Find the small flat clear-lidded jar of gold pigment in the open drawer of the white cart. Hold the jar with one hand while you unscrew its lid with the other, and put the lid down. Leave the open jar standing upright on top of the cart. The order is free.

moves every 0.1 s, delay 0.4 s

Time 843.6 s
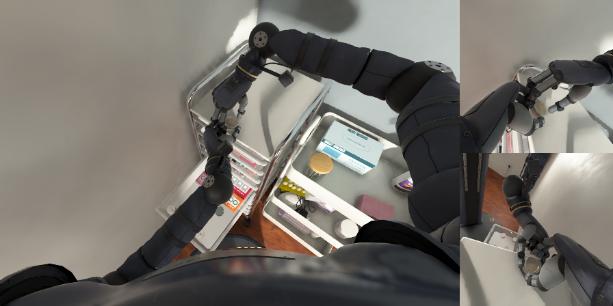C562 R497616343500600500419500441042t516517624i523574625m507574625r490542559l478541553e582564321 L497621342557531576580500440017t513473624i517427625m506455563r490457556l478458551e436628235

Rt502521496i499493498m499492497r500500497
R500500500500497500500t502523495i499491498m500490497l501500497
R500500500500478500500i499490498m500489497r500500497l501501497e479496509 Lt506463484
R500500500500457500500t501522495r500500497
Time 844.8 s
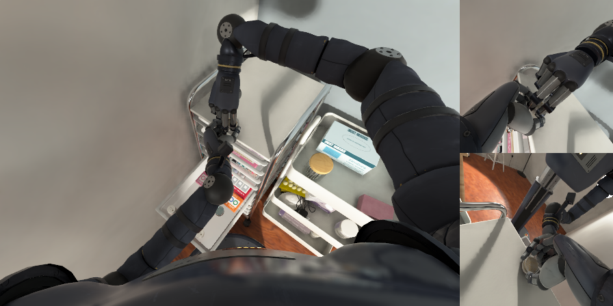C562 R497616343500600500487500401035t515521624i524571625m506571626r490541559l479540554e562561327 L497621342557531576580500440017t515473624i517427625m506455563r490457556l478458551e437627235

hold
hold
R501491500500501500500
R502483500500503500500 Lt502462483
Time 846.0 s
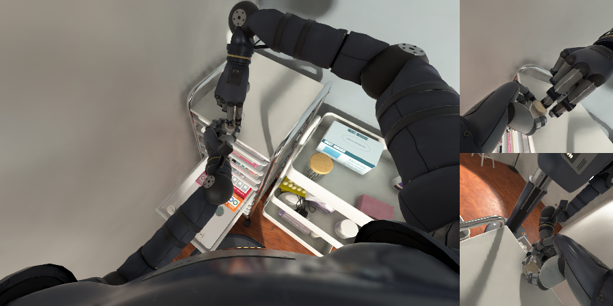C562 R502609343500600501471501404035t515521624i524571625m506571625r490542556l478541551e571560325 L497621342557531576580500440018t518474624i514427625m506455563r490457556l478458551e436627235

R519502499500518501500 Lt500490498i502512498
R519502499500518501500 Lt501501500i498499500
R517504499500517500500 Lt502502500i497498500
R515505499500514500500e521496487 Lt502502500i499497500
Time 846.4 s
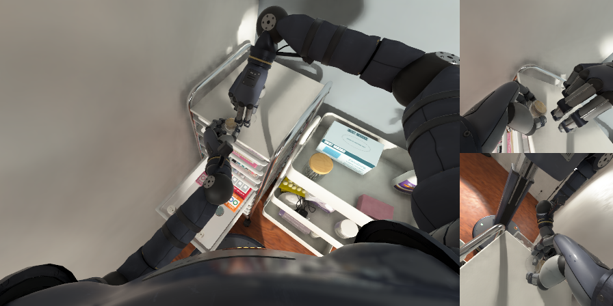C562 R511611342500600500446500416035t515521624i524571625m506571625r490542556l478541551e584560321 L497621342557531576580500440018t517474624i514427625m506455563r490457556l478458551e436628235

R510507499500510500500e514497491 L499499500497500502500t501503500i499497500
R506510500500506500500e508504493 L499498501494500505500t499510500i499493500m500501505r500502504l501502504
R503512500500503500500e503506496 L500497501491500507500t498508500i500495500m500500506r500501503l500501503
R501513500 L500497501488500509500t498505500i501500500m500500506r500502506l501502505
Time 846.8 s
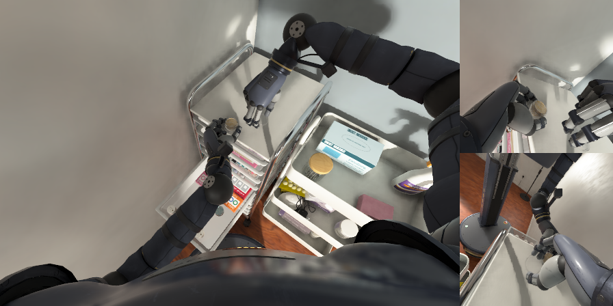C562 R519612342500600500425500433035t515521624i524571625m506571625r490542556l478541551e596561314 L497621342557531576580500440021t517476624i515425625m506455563r490457556l478458551e436627235

R501513500 L500497501487500511500i501503500m500500505r500500504l500500503
R500511500t500517496i498492498m500492497r500501499 L501496502486500511500t499500500m500501504r500500504l500500503
Rt500506499i499497499m500497499 L501496502486500510500m500501503r500500502l500500502
Rt500499500i500501500m500501500r500499500 L501497501488500509500m500501502r500500502e510496524
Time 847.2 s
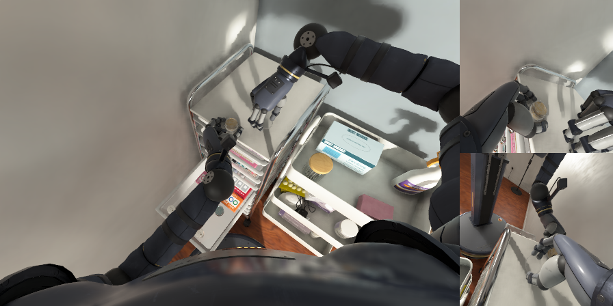C562 R522616342500600500419500442035t515521624i524571625m506571625r490542556l478541551e601562311 L497621343555540573580500440032t517484625i514419625m506456567r490459559l478460554e437627238

R500500500t501498500i501502500m500502500r500499500 L500498501491500507500r500500502l501500501e502496523
Rt500497500i500503500m500503500 L500498500494500505500l501500501e500496518
Rt500496500i500504500m500504500 L500499500r500501501
Rt500496500i500506500m500506500r500499502l500499501 Ll500501501
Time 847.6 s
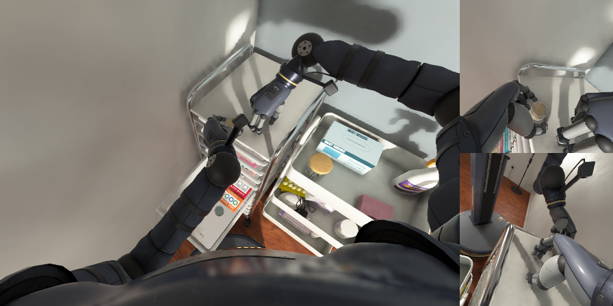C562 R522621342500600500419500442036t515520624i524571625m506571625r490543556l478541551e600564310 L497620343547563562580500440031t515485624i515422625m506456573r490459564l478460557e444626245

Rr500499506l501498505 L500500500499500500500
Rt500499500l500499504
hold
Rr500500502l500500502
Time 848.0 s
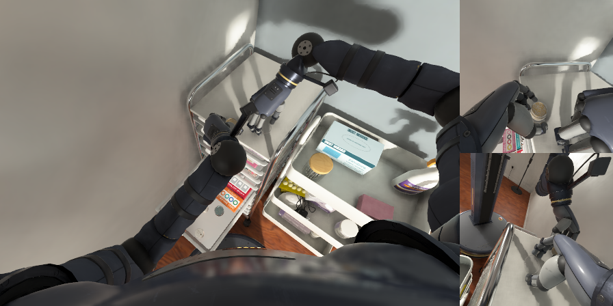C562 R522620342500600500419500442043t515516624i524575625m506575625r490542556l478541551e600564310 L497620343542572556580500440031t515485624i515422625m506457574r490459566l479461559e444625253

Rr500500502
R500494499r500500502 Lt500495500i500505500
R500485500r500500502l501500502
R501475500501501500500r500500502 Lt500495500i500505500
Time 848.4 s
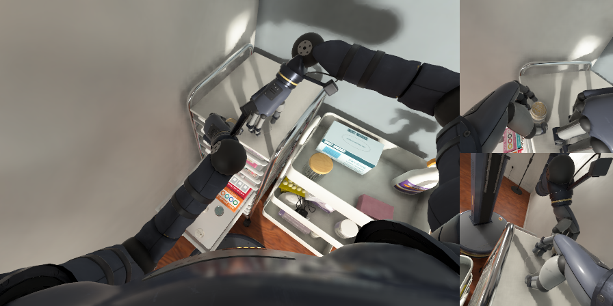C562 R522620342500600500419500442050t515514624i524579625m506579625r490541562l478540556e600564310 L497620343542572555580500440031t515485624i515422625m506457574r490460566l478461559e444625253

R504466498502502501500 Lt500496500i500504500
R512462495504505502500l500499501e520482487 Lt500496500i500504500
R522465492508509504500e532481474 Lt500495500i500505500
R529470490511511506500 Lt500496499i501504499
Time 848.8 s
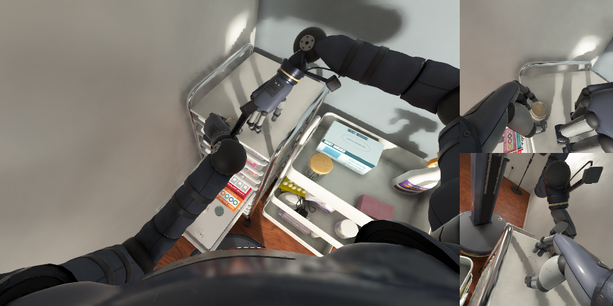C562 R522616342500600500419500442050t515514624i524579625m506579625r490541565l479540558e601562310 L497620343542572555580500440025t515481625i515426625m506457574r490460566l478461559e444625253

R531472489512511506500 Lt500490498i501510498m500500498r500500498l501499498
R529475490511511506500 Lt501484496i502516496m500500497r500500497
R526477491510511505500 Lt501483496i502516496m500500497r500500497l501499497
R521481493509509504500 L501498502t501482496i502517496m500500497r500500497
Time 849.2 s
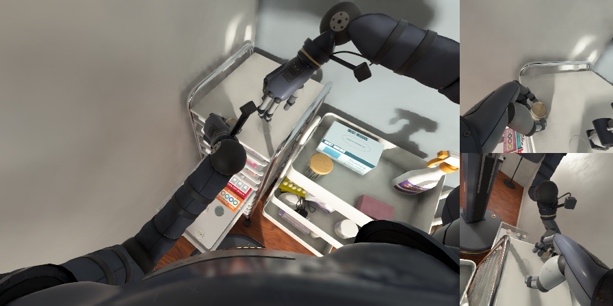C562 R529601340496599510413501450050t515514624i524579625m506579625r490540566l478539560e610556304 L497620343542572555580500440021t515479625i515428626m506457574r490460566l478461559e445625253

R515486495506506503500 L504494506m500500497r500500497l500500498e501497512
R509493497503503502500 L508494511t502483496m500500497r500500497l500500498e500495521
L511498516500500500500m500500497r500500497l500500498e499492525
L512500517e499490526
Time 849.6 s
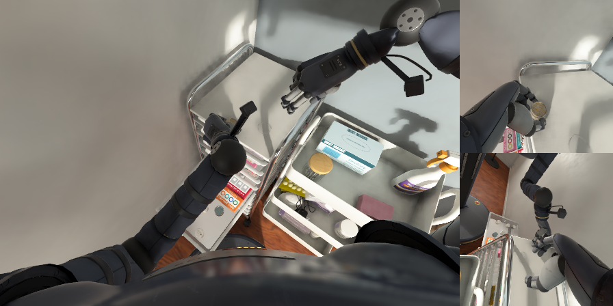C562 R540591337491596526407501464050t515514624i524579625m506579625r490540566l478539560e625550285 L497620343542572555580500440019t515477624i515429625m506457571r490460563l479460557e444625253

R499500500 L511501515m500500497r500499497l500499498e497490524
L508502511e496492519
L505504506e495494512
L502504502m500499498r500499499l500499499e495497506
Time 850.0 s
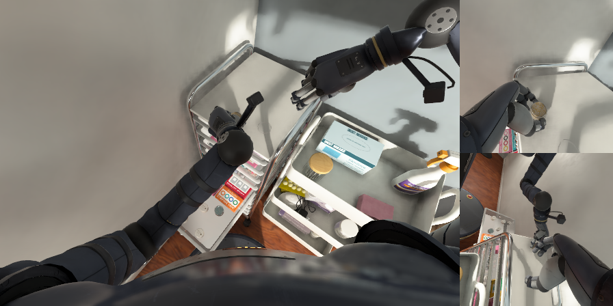C562 R544587336490594533405500470050t515514624i524579625m506579625r490540566l478539560e628548277 L501618348542572556580500440019t515477624i515429625m507457567r490460559l479460554e445622261

hold
R500500500
Lm500499500r499499499l500500499
hold
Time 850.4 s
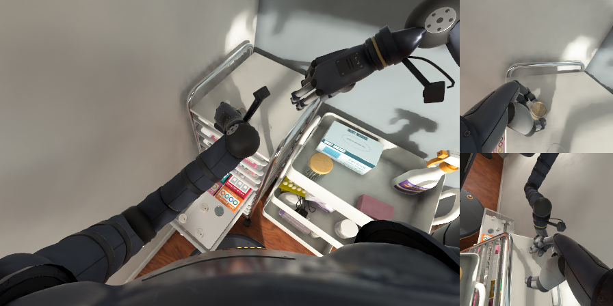C562 R544587336490594533405500470050t515514624i524579625m506579625r490540566l478539560e628548277 L504620352542572555580500440019t515477624i515429625m507457564r490459557l478459552e443619269

Lt501491498i501509498
Lt500499500i500501500m500501500r501501501l500500501
Lt500501500i500499500
Lt500502500i500497500
Lt500503500i500497500
Lt500508500i500493500m500500503r500500502l500500501
Lt500508500i500493500m500500506r500501504l500500503
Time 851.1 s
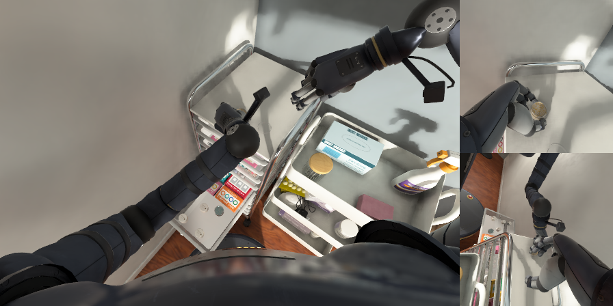C562 R544587336490594533405500470050t515514624i524579625m506579625r490540566l478539560e628548277 L504620352542572555580500440021t515478624i515429625m507455563r490458556l478458551e443619269

Lm500501507l501502505
Lm500500506r499501506l501501503
Lm500500505l501502503
Lr500499503l501501503
Lr500500502
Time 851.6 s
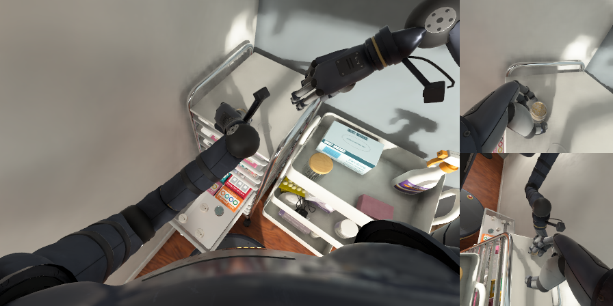C562 R544587336490594533405500470050t515514624i524579625m506579625r490540566l478539560e628548277 L504620352542572555580500440030t515484625i515422625m507456565r491459558l478458552e443619269

L498497498r500500501
L495492493m500500501l500500501
L491486488
L487481484
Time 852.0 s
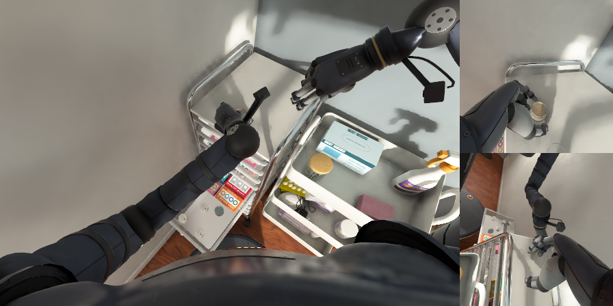C562 R544587336490594533405500470050t515514624i524579625m506579625r490540566l478539560e628548277 L504620352542572555580500440035t515488624i515419625m507457573r490460565l479461558e443619269

L485479481
L483481479
L480484474
L476487469
